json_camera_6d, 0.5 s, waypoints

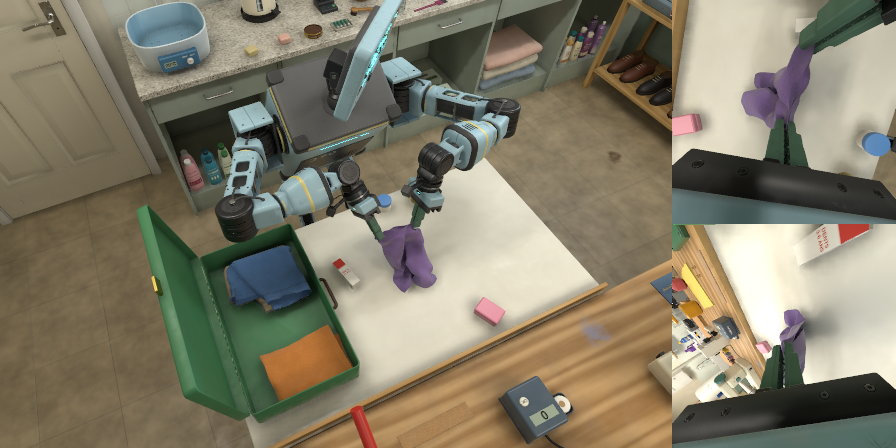R 123 32 1311, 49 82 30, -30 -16 94, 4. L 230 -6 1328, -15 78 60, -42 -60 68, 3. Base. Camera 1240, -3 -58 -81
{"right": {"position": [0.123, 0.032, 1.311], "rotation": [-0.821, 0.547, -0.163, -0.296, -0.164, 0.941], "gripper": 0.004}, "left": {"position": [0.230, -0.006, 1.328], "rotation": [-0.895, 0.153, -0.418, -0.420, -0.602, 0.679], "gripper": 0.003}, "base": [0.000, 0.000, 0.000]}

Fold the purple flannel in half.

{"right": {"position": [0.102, 0.035, 1.388], "rotation": [-0.822, 0.552, -0.140, -0.328, -0.258, 0.909], "gripper": 0.006}, "left": {"position": [0.212, -0.002, 1.409], "rotation": [-0.886, 0.173, -0.431, -0.431, -0.650, 0.626], "gripper": 0.000}, "base": [0.000, 0.000, 0.001]}
